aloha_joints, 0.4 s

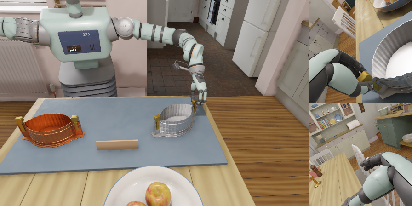R joints -48 93 90 144 78 -71 166, 452 -312 343, 74 55 -38, 57 -82 -7, 81, tips 13 -10 103, 18 89 104, 3 90 105. L joints 46 81 -22 92 89 -71 51, 610 434 102, 4 -9 -100, -99 -14 -3, 17, tips 16 -24 104, 18 -54 105, 3 -53 104. Torso joints 136. Base. Camera 1166 67 562, -76 25 -59, 30 95 3
[0.810, 1.409, -0.391, 1.609, 1.547, -1.233, 0.896, 0.21, 0.016, -0.024, 0.104, 0.018, -0.054, 0.105, 0.003, -0.053, 0.104, -0.834, 1.623, 1.579, 2.515, 1.364, -1.235, 2.904, 1.00, 0.013, -0.010, 0.103, 0.018, 0.089, 0.104, 0.003, 0.090, 0.105, 0.136, 0.000, 0.000, 0.000]

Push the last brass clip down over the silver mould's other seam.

[0.818, 1.414, -0.391, 1.610, 1.557, -1.243, 0.898, 0.44, 0.013, -0.013, 0.104, 0.018, -0.066, 0.105, 0.003, -0.066, 0.105, -0.835, 1.623, 1.578, 2.515, 1.361, -1.234, 2.904, 1.00, 0.013, -0.010, 0.103, 0.018, 0.089, 0.104, 0.003, 0.090, 0.105, 0.136, 0.000, 0.000, 0.000]
